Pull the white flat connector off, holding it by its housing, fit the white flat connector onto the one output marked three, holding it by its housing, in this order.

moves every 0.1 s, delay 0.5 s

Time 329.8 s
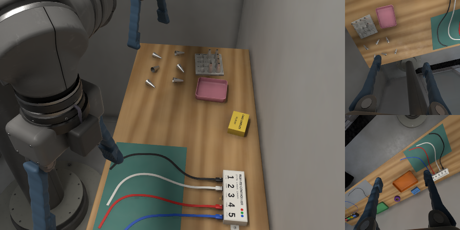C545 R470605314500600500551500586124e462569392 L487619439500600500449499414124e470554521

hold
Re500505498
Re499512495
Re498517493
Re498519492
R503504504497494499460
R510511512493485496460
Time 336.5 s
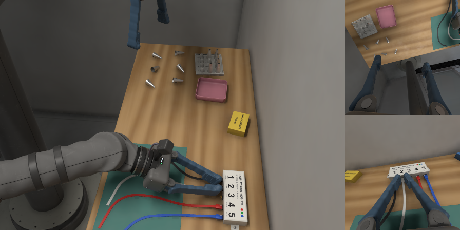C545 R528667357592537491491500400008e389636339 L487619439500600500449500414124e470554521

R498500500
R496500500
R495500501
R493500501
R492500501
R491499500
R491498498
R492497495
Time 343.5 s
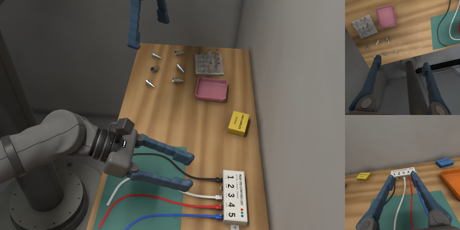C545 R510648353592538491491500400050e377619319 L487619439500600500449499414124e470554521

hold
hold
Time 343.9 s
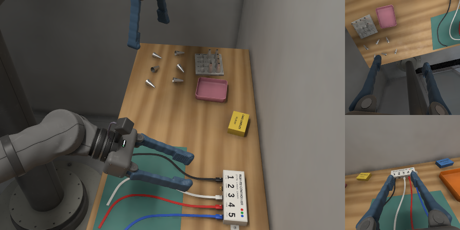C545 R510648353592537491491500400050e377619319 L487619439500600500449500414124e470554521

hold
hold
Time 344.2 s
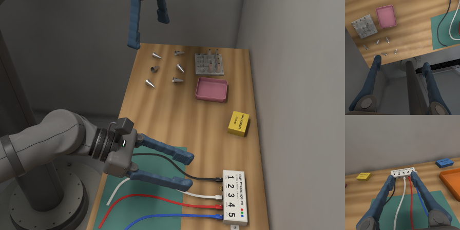C545 R510648353592537491491500400050e377619319 L487619439500600500449500414124e470554521

done
